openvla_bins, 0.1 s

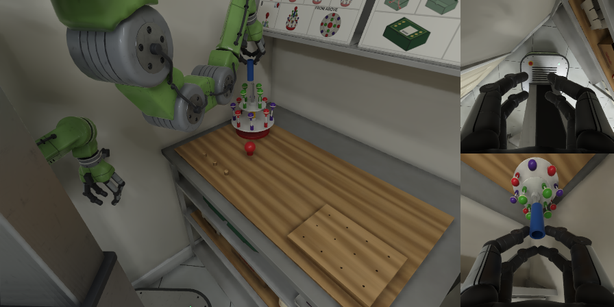R 76 -350 945, 14 48 87, -97 -10 22, 19, tips 18 -17 146, 18 18 146, -18 7 142, -18 -5 142. L -393 142 837, 5 80 60, 100 -1 -7, 29, tips 18 23 147, 18 -22 146, -18 -22 146, -18 22 146. Base. Camera 619, -6 -80 -60

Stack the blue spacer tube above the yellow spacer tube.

130 125 132 127 125 126 9 128 128 128 128 128 128 128 128 128 128 128 128 128 128 128 128 128 128 59 128 128 128 128 128 128 128 128 128 128 128 128 128 128 128
